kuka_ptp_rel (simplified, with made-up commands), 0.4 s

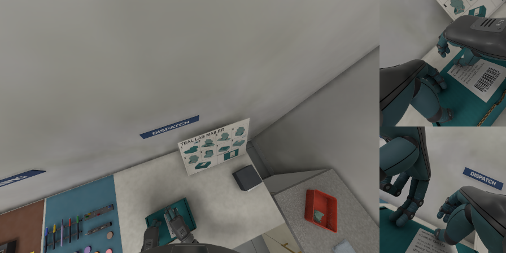R joints -37 12 -57 82 28 47 -36, 91 109 94, 57 49 -66, 61 27 74, 21, tips 15 30 124, 24 66 125, 6 66 126, -10 40 66. L joints -42 48 -68 119 113 71 -72, 3 162 83, 1 0 -100, -99 -10 -1, 43, tips 15 -17 124, 23 -75 125, 6 -76 124, -10 -40 66. Torso joints 612. Base. Head 0 66. Camera 220 0 903, 41 0 -91, 0 -100 0

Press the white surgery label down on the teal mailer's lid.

R: PTP_REL {A1 -1.65, A2 1.30, A3 -0.55, A4 -0.70, A5 -0.80, A6 2.83, A7 0.44}
R: GRIP(26.9)
R: SET_thumb({thumb_x -0.4, thumb_y -3.0, thumb_z 1.3})
L: PTP_REL {A1 0.00, A2 -0.05, A3 -0.01, A4 -0.12, A5 -0.05, A6 -0.04, A7 0.07}
L: GRIP(46.2)
L: SET_index({index_x 0.0, index_y -1.0, index_z 0.5})
L: SET_middle({middle_x 0.7, middle_y -1.0, middle_z 1.5})
